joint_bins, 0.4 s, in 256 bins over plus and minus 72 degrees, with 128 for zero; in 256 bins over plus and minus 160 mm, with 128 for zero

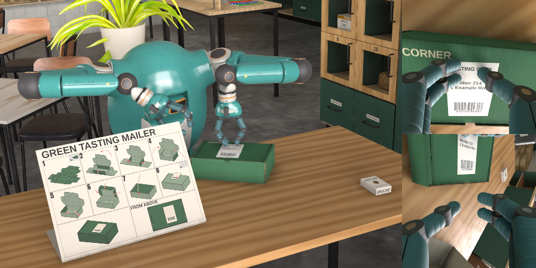R joints 111 76 -72 132 84 -38 21, 453 -6 969, 28 72 -64, 24 59 77, 22, tips 0 -20 145, 12 19 146, -12 19 146. L joints 99 69 -58 130 94 -98 -35, 396 167 875, 1 4 -100, 49 87 4, 21, tips 0 20 146, 12 -19 146, -12 -18 147. Torso joints 375. Base. Camera 2252 -422 1608, -91 24 -34, 27 96 -5

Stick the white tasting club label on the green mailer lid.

128 128 128 128 128 128 128 143 128 112 128 128 144 128 128 144 128 134 136 137 117 142 121 114 144 128 144 128 128 116 127 128 113 127 128 128 128 128
